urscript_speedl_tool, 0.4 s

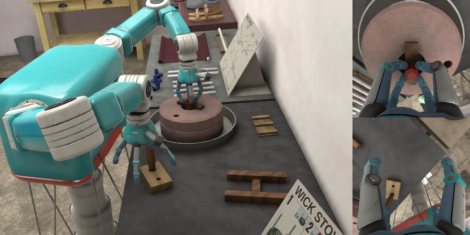R -132 599 881, -1 100 0, -99 -1 16, 126, tips 0 -79 120, 78 0 120, 0 79 120, -78 0 120. L 1 654 1362, 0 100 0, 12 0 -99, 26, tips 0 20 122, 19 0 123, 0 -20 122, -20 0 122. Base. Camera 785, -4 47 88, 100 8 0

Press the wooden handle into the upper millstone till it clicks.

speedl(in_tool([0.000, 0.000, 0.000, 0.00, 0.00, 0.00]), a=5) # right
rq_move(0) # right
set_thumb([0.000, 0.000, 0.000]) # right
set_index([0.000, 0.000, 0.000]) # right
set_middle([0.000, 0.000, 0.000]) # right
set_ring([0.000, 0.000, 0.000]) # right
speedl(in_tool([-0.012, 0.023, -0.086, 0.00, 0.00, 0.00]), a=5) # left
rq_move(132) # left
set_thumb([0.000, 0.034, 0.003]) # left
set_index([0.035, 0.000, 0.000]) # left
set_middle([0.000, -0.032, 0.002]) # left
set_ring([-0.033, 0.000, 0.002]) # left
set_base([0.000, 0.000, 0.000])
